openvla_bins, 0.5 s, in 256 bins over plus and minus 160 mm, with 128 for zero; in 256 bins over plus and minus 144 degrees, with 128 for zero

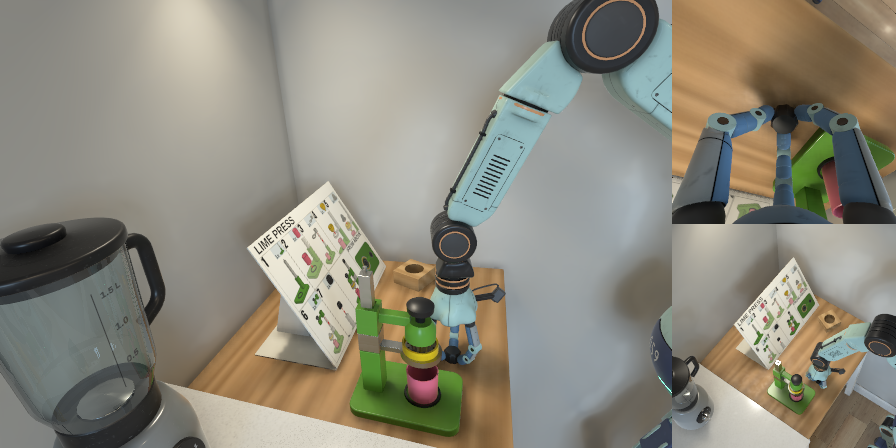R 229 251 760, 11 92 38, -39 39 -84, 27, tips 0 -22 146, 19 11 147, -18 10 146. Base. Camera 1402, -11 -92 -38

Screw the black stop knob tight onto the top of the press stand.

128 128 128 128 128 128 20 128 129 128 128 128 128 128 129 128 128 128 128
